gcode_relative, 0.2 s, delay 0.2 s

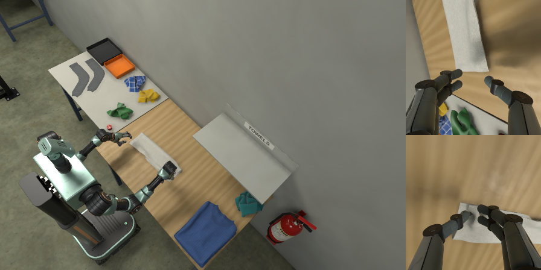R 520 -222 87, 1 17 -98, -37 92 16, 13, tips 0 -15 145, 12 15 146, -12 15 146. L 501 201 81, 62 -14 -77, -75 16 -64, 40, tips 0 29 146, 12 -28 147, -12 -28 147. Base. Camera 61 -795 1944, 41 30 -86, 71 -69 10

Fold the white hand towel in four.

T1 G91 G1 X9.2 Y11.7 Z-4.2 A-2.2 B0.8 C-8.0 S0.0
T1 M100 (thumb) 0.0 -7.8 3.6
T1 M100 (index) 0.0 4.6 2.8
T1 M100 (middle) 0.0 6.2 2.8
T2 G91 G1 X0.0 Y0.0 Z0.0 A0.0 B0.0 C0.0 S39.9
